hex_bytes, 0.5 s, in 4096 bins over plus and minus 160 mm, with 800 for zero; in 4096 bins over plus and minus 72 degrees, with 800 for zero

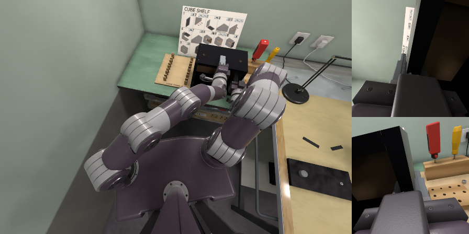R 377 607 549, 23 -3 97, 97 3 -23, 20. L 252 524 582, 22 1 98, -4 100 0, 20. Base. Camera 1547, 0 91 41, 100 0 0

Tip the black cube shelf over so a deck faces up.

7748027F7800800800FFB7FF87F7F68027FB808FFF800800800
